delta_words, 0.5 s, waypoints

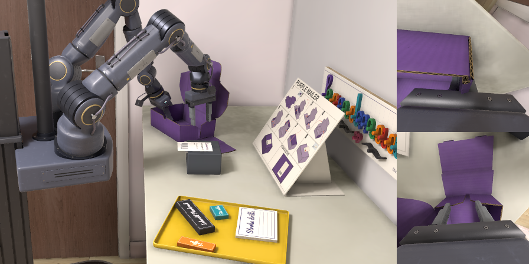R 34 585 1707, 7 100 5, -83 8 -55, 60. L -98 648 1899, 39 88 26, -55 0 83, 12. Base. Camera 1518, 1 35 94, 100 -4 0

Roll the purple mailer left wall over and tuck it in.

R left 1 down 15 near 1 tipleft 1 open 2 L up 1 away 3 tipaway 1 tipright 2 close 3 B500500500
